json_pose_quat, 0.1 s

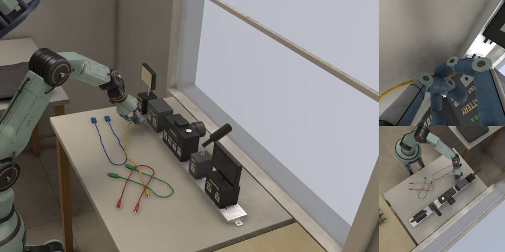R 548 280 28, 51 -1 -86, 86 -3 51, 18, tips 0 28 102, 8 -7 121, -10 -6 122. Base. Camera 25 -1316 1071, 37 77 -53, 92 -37 10
{"arm": {"position": [0.548, 0.280, 0.028], "rotation": [0.186, 0.693, 0.672, 0.185], "gripper": 0.018, "thumb": [0.000, 0.028, 0.102], "index": [0.008, -0.007, 0.121], "middle": [-0.010, -0.006, 0.122]}, "base": [0.000, 0.000, 0.000]}

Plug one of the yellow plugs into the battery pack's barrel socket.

{"arm": {"position": [0.539, 0.283, 0.020], "rotation": [0.182, 0.693, 0.673, 0.184], "gripper": 0.014, "thumb": [0.000, 0.028, 0.099], "index": [0.005, -0.006, 0.121], "middle": [-0.007, -0.004, 0.122]}}
